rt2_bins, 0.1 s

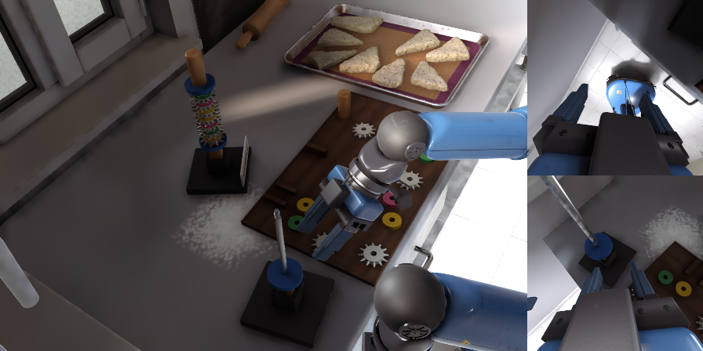R 611 44 117, 58 33 -74, 49 -87 0, 51. L 487 257 82, 0 0 -100, 0 -100 0, 94. Base. Camera 550 561 818, 17 -67 -72, -98 -14 -10

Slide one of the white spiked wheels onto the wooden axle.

0 126 115 119 128 128 123 130 128 128 128 128 128 128 0 128 128 128
